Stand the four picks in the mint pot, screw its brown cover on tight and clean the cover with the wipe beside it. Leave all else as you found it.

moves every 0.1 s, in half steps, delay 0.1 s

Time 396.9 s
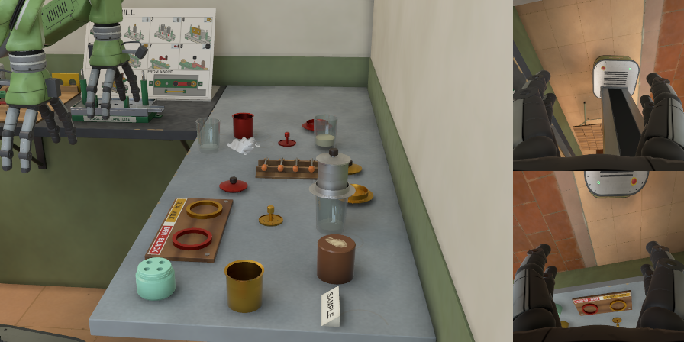C522 R399593511500600500528500596126t518426647i518574647m482574647r482426647e327558515 L416593587500600500472500404126t518574647i518426647m482426647r482574647e348557612

hold
L498500499 B503499497
B510498490
R500500500 L500500500 B521495480
B531493469
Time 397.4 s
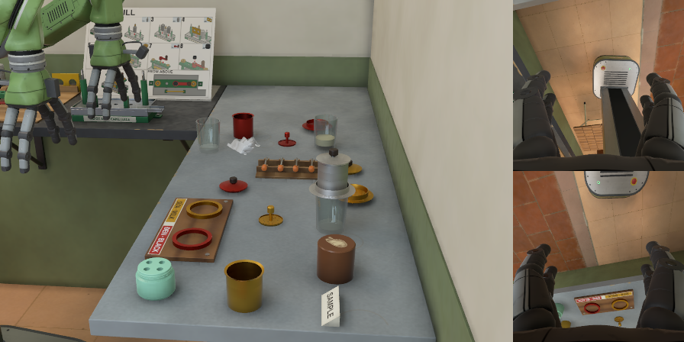C522 R401592506501600500532500595126t518426647i518574647m482574647r482426647e330558513 L420592581501600499469500405126t518574647i518426647m482426647r482574647e353557609

B540490460
B548488453
R503502495 B554487448
B557486444
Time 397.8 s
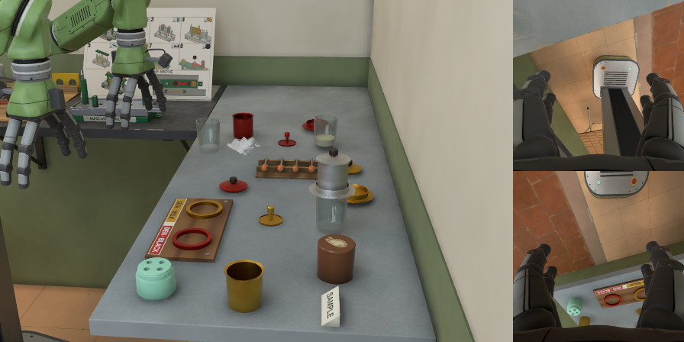C522 R409593486500600500543500590126t518426647i518574647m482574647r482426647e339558502 L438593559500600500457500410126t518574647i518426647m482426647r482574647e376557594

B557485442
B557484442
B555485445
B551487450
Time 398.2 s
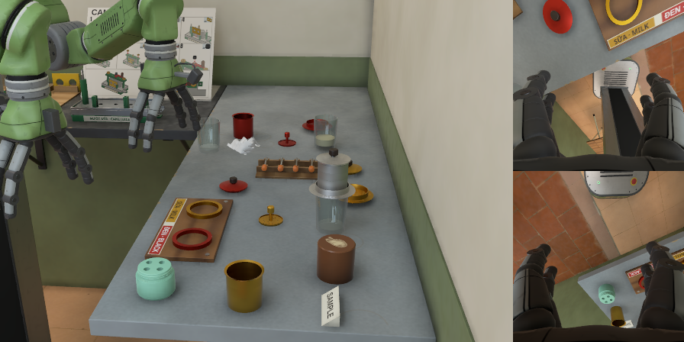C522 R416593459500600500557500582126t518426647i518574647m482574647r482426647e349558486 L456593526500600500443500418126t518574647i518426647m482426647r482574647e400557571

B544489456
B537491463
B528493472
B517496482
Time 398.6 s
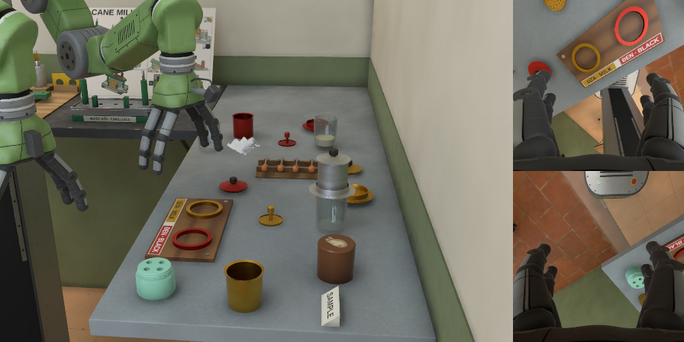C522 R417593440500600500566500575126t518426647i518574647m482574647r482426647e353558475 L465593501500600500434500425126t518574647i518426647m482426647r482574647e414557554

B507499492
hold
hold
hold
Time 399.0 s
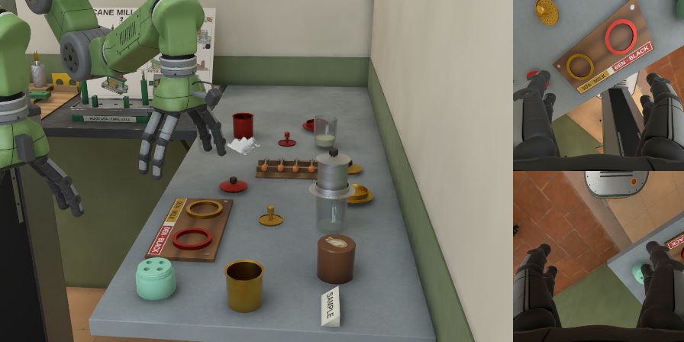C522 R416592439500600500567500574126t518426647i518574647m482574647r482426647e354558474 L465593500500600500433500426126t518574647i518426647m482426647r482574647e415557552

hold
hold
hold
hold
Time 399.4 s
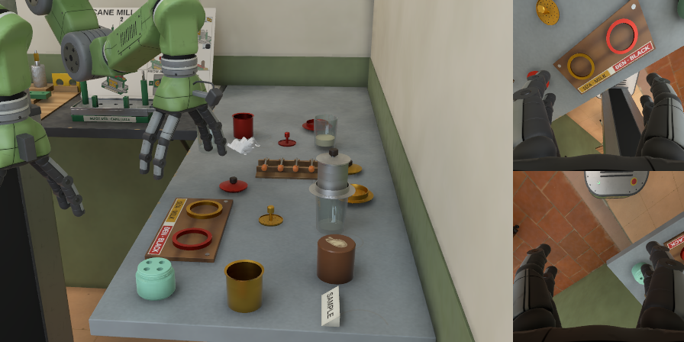C522 R417593438500600500567500574126t518426647i518574647m482574647r482426647e354558474 L466593499500600500433500426126t518574647i518426647m482426647r482574647e416557551

hold
hold
R515504505498494499500t500505500i500495500m500495500r500505500 L513500491500488500500t500494500i500506500m500506500r500494500
R537510506497484496500t500511500i500489500m500489500r500511500 L533504476500474500500t500489500i500511500m500511500r500489500
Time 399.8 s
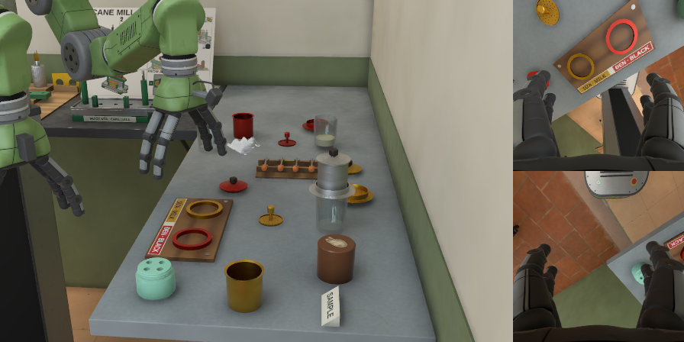C522 R418593439500600500566500575126t518428647i518572647m482572647r482428647e355558473 L466593499500600500435500424126t518572647i518428647m482428647r482572647e417557550

R567518507496472494500t500511500i500489500m500489500r500511500 L563508455500452500500t500489500i500512500m500512500r500488500
R592526510493460490500t500509499i500489499m500489499r500511499 L589512438500434500500t500491500i500511500m500511500r500489500
R609532513494454489500t500506500i500489500m500489500r500511500e559530482 L603512427498424499500t500494500i500511500m500511500r500489500e551514453
R614532516495452487500t500505500i500489500m500489500r500511500 L608512425499418497500t500495500i500511500m500511500r500489500
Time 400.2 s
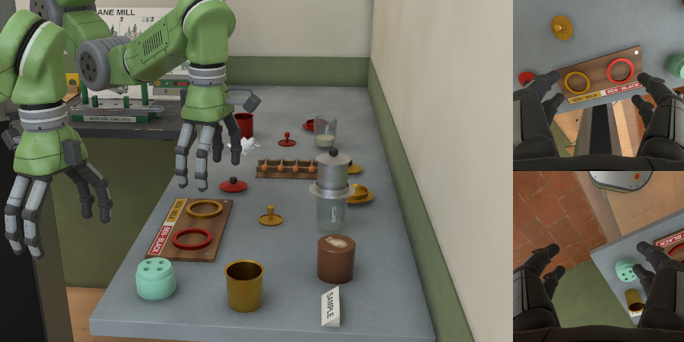C522 R436598440506600497544500590100t518441647i518557647m482557647r482443647e366564469 L483595487500600500473500404100t518559647i518443647m482443647r482557647e431559537

R611530517496452485500t500506500i500488500m500488500r500512500 L610510421500416500500t500495500i500511500m500511500r500489500
R601526516496456485500t500507500i500489500m500489500r500511500e535514492 L609508423498416499500t500493500i500511500m500511500r500489500e599500416
R578520512497466488500t500508500i500490500m500490500r500510500e521498497 L606510424497416496500t500492500i500511500m500511500r500489500e591490423
R549512508500478491500t500508500i500495500m500495500r500505500 L605510423498416495500t500491500i500504500m500504500r500495500
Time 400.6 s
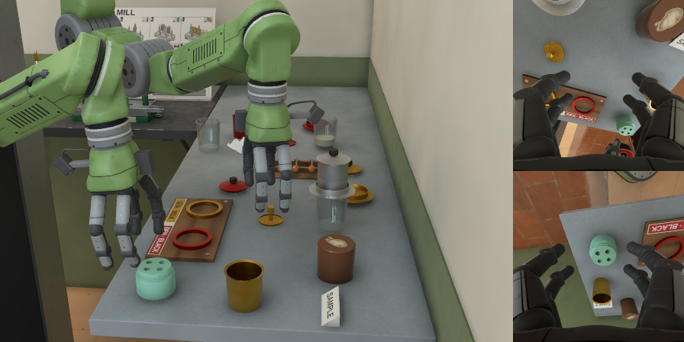C522 R457604443515599497515500599078t518449647i518544647m482544647r482456647e377566467 L507598471498600501533501406078t518551647i518457647m482457647r482543647e451557519

R522504504500488496500t500509500i500496500m500496500r500504500 L601510426498420495500t500491500i500504500m500504500r500496500
Rt500504500i500499500m500499500r500501500 L596508432497426496500t500492500
Rt500505500i500486498m500486498r500514498e503522499 L573506448497442496500t500496499i500514498m500514498r500486498
Rt500501500i500499500m500499500r500501500 L547502467497462496500t500499500i500501500m500501500r500499500
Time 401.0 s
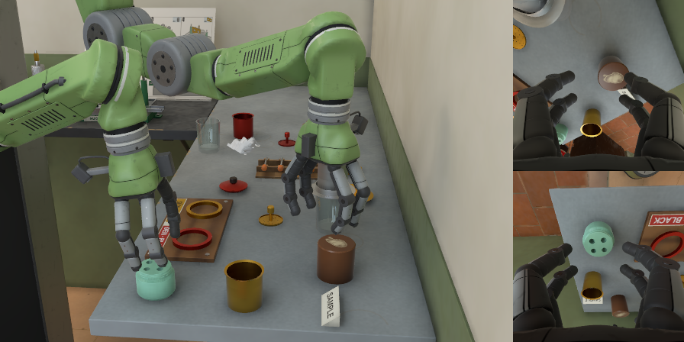C522 R460605444517599498510500600065t518457647i518538646m482538646r482462646e379566467 L526601457499600501576502435062t518541647i518463647m482463647r482537647e469551506

Rt500505500i500495500m500495500r500505500 L519502483497480496500t500499500
R496498503t500502500i500505501m500505501r500495501 L504498495
Ri500504500m500504500r500496500e503508499
Lt500499500
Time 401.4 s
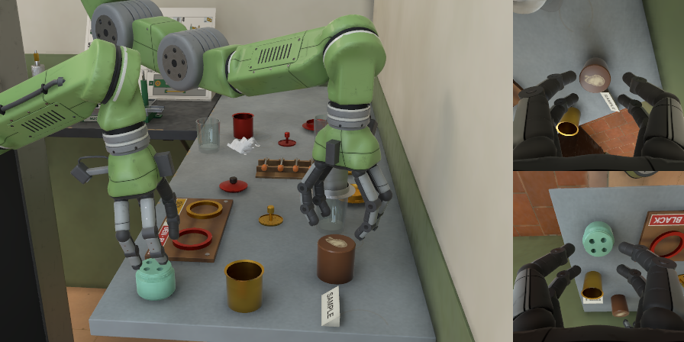C522 R460605444517599498510500600061t518460647i518537647m482537647r482463647e379567466 L529601454500600500581500442063t518540647i518461647m482461647r482539647e471550504

hold
hold
L497500501
hold
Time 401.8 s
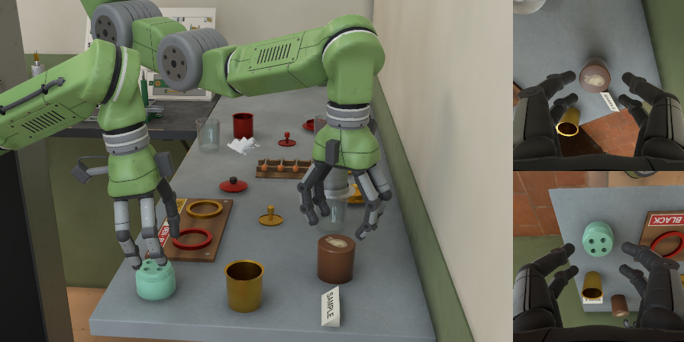C522 R460605444517599498510500599063t518460647i518540647m482540647r482460647e379567466 L529601454500600500581500442062t518540647i518461647m482461647r482539647e471550504

R496498500 L495498502
hold
hold
hold
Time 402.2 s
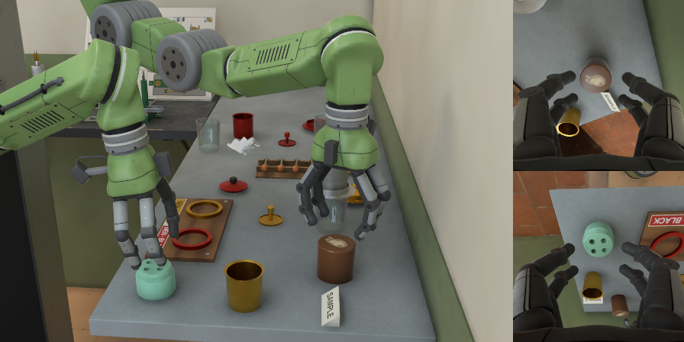C522 R460605444517599498510500599063t518460647i518540647m482540647r482460647e379567466 L529601454500600500581500442062t518540647i518461647m482461647r482539647e470550504

R497510501
R495522502
R492536503501500498500
R492544503
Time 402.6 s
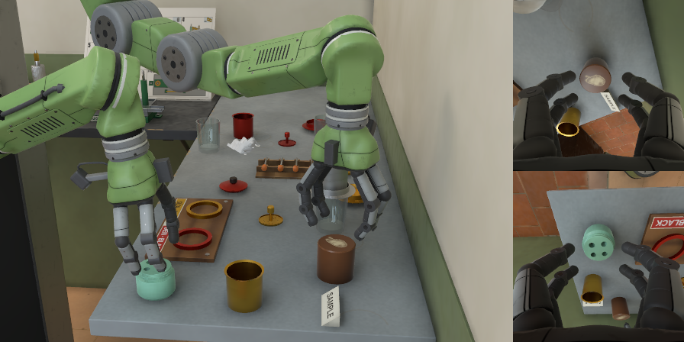C522 R460609444517598498510500599063t518460647i518540647m482540647r482460647e378569467 L529601454500600500581500442062t518540647i518461647m482461647r482539647e470550504

R495542502
R497536501t500503500i500497500m500497500r500503500
R497528501t500505500i500495500m500495500r500505500
R497518501t500505500i500495500m500495500r500505500
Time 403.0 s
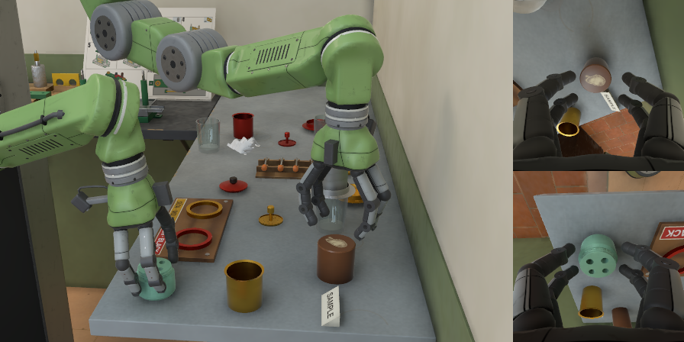C522 R459618444518598499510500599056t518464647i518536647m482536647r482464647e376573467 L529601454500600500581500442062t518540647i518461647m482461647r482539647e470550504

R497508501t500505500i500495500m500495500r500505500
Rt500505500i500495500m500495500r500505500
Rt500505500i500495500m500495500r500505500
Rt500505500i500495500m500495500r500505500
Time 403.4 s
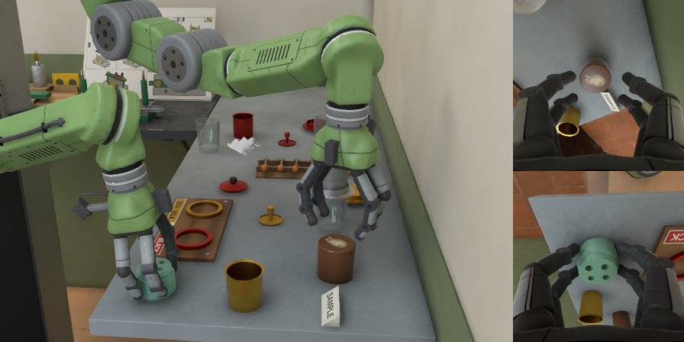C522 R459619444518598498510500599046t518469647i518532647m482532647r482468647e376573467 L529601454500600500581500442062t518540647i518461647m482461647r482539647e470550504

Rt500505500i500495500m500495500r500505500
Rt500501500i500499500m500499500r500501500
Rt500507498i500490498m500490498r500510498
Rt500514496i500480494m500479494r500520494
Rt500520493i500472490m500472490r500528490 L497500501
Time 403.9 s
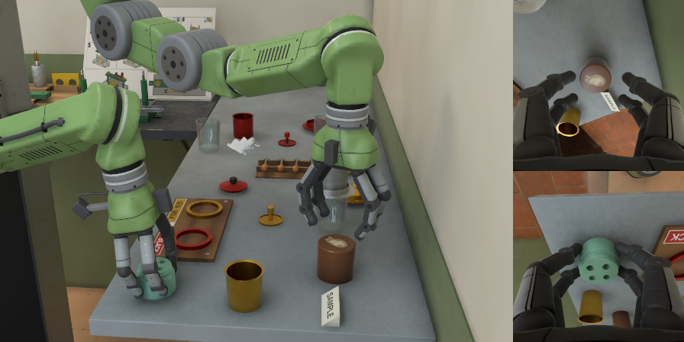C522 R459619444518598498510500599040t519472647i518528646m482529647r482472646e376573467 L529601454500600500581500442062t518540647i518461647m482461647r482539647e470550504

Rr500526491 L497508501
Ri500474491m500474491 L500518500
L501530498
L501536498
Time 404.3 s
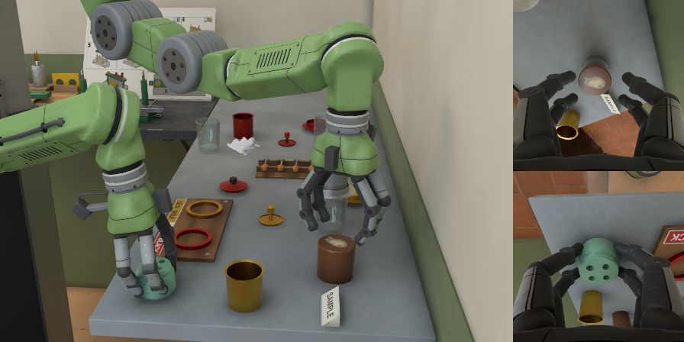C522 R459619444518598498510500599038t519473646i518528646m482528646r482472646e376573467 L529605454500600500581500442062t518540647i518461647m482461647r482539647e471552504

L500536500
L499528502t500497500i500503500m500503500r500497500
L496522503t500495500i500505500m500501500r500495500
L496514503t500495500
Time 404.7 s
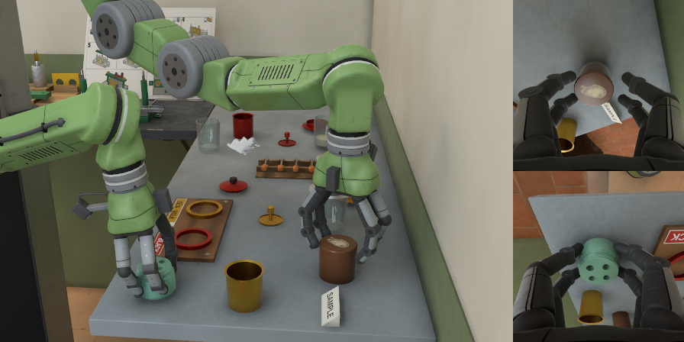C522 R459619444518598498510500599038t519473646i518528646m482528646r482472646e376573467 L530612454500600500581500442058t518537647i518463647m482462647r482537647e471554504

L497506501t500495500i500505500m500499500r500495500
Lt500495500i500505500r500495500
Lt500495500i500505500r500495500
Lt500495500i500506500r500494500
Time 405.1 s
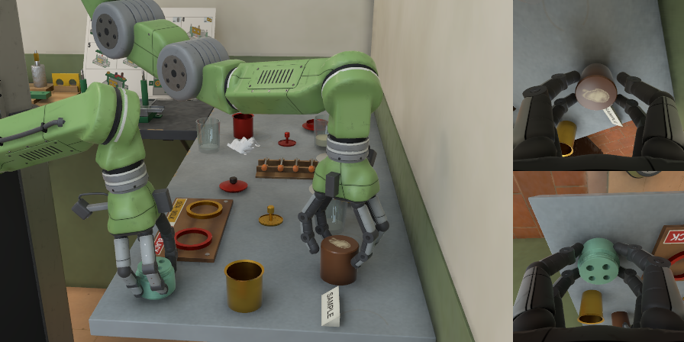C522 R459619444518598498510500599038t519473646i518528646m482528646r482472646e376573467 L530613454500600500581500442045t518530647i518469647m482461647r482531647e471554504

Lt500495500i500506500r500494500
Lt500494500i500501500r500499500
Lt500494500
Lt500494498i500510497m500509498r500490497
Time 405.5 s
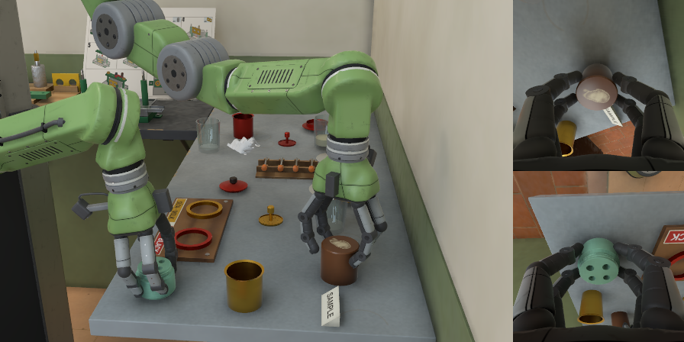C522 R459619444518598498510500599038t519473646i518528646m482528646r482472646e376573467 L530613454500600500581500442039t518525647i518469647m482461647r482530647e470554504

Lt500483493i500531489m500528493r500471489
Lt500478490i500539483m500536488r500463484
L497496501t500480492i500536485m500533490
hold
